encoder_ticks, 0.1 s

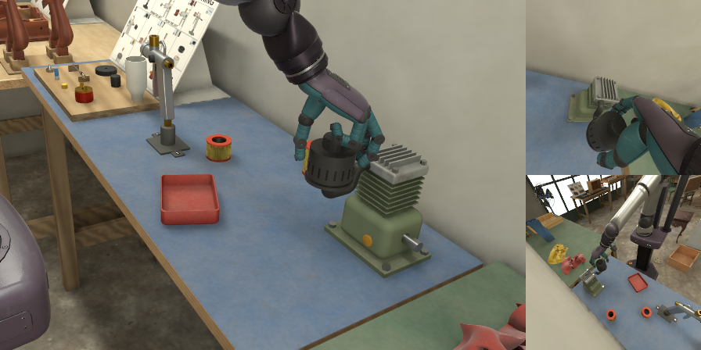R joints -28 23 -41 106 -5 24 35, 556 -95 168, -1 2 -100, 80 -61 -2, 76, tips 14 1 124, 24 92 126, 6 92 125, -10 40 66, -22 39 59. Torso joints 646. Camera 11 -554 507, 59 65 -48, 77 -63 8
1730,2308,1576,3255,1991,2324,2441,76,14,1,124,24,92,126,6,92,125,-10,40,66,-22,39,59,646

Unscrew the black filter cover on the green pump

1571,2453,1399,3160,1995,2535,2801,75,15,1,124,24,92,126,6,92,126,-10,40,65,-21,39,60,646
